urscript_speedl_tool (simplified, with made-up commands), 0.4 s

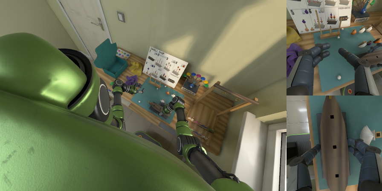R 164 949 316, -31 90 30, 55 -9 83, 65, tips 0 -42 146, 12 41 147, -12 41 147. L -13 820 481, 65 58 49, 60 0 -80, 21, tips 0 19 145, 12 -18 147, -12 -18 147. Base. Camera 1780, 0 90 44, 100 0 0

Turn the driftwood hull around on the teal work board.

right: speedl(in_tool([0.000, 0.000, 0.000, 0.00, 0.00, 0.00]), a=5)
right: rq_move(152)
right: set_thumb([0.000, 0.017, 0.000])
right: set_index([0.000, -0.016, 0.000])
right: set_middle([0.000, -0.016, 0.000])
left: speedl(in_tool([0.000, 0.000, 0.000, 0.00, 0.00, 0.00]), a=5)
left: rq_move(212)
left: set_thumb([0.000, 0.000, 0.000])
left: set_index([0.000, 0.000, 0.000])
left: set_middle([0.000, 0.000, 0.000])
set_base([0.000, 0.000, 0.000])
